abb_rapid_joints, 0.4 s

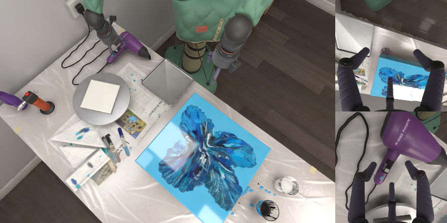R joints 54 16 21 104 -23 37 -50, 254 -508 77, -15 15 -98, -24 95 18, 73. L joints -28 39 14 82 -22 56 42, 531 -63 231, 0 0 -100, 0 100 0, 102. Torso joints 221. Camera 926 -312 926, -33 4 -94, 9 100 1
T_ROB_R: MoveAbsJ [54.5,16.2,20.6,103.9,-23.0,37.0,-49.7], vmax, fine, tool0;
T_ROB_R: g_MoveTo 72.9;
T_ROB_L: MoveAbsJ [-27.6,39.4,14.2,81.8,-21.6,56.1,41.5], vmax, fine, tool0;
T_ROB_L: g_MoveTo 102.0;
Set_torso [221.4];

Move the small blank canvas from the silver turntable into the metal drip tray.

T_ROB_R: MoveAbsJ [55.6,22.1,23.1,100.3,-26.6,32.4,-47.4], vmax, fine, tool0;
